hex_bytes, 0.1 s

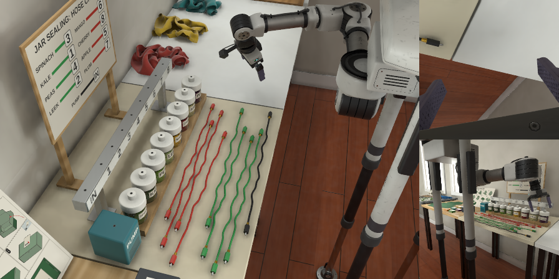R 158 907 1344, 25 90 35, -48 -20 85, 110. Base. Camera 1896, 0 69 73, 100 0 0

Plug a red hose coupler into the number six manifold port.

90985B830720757669000800800800
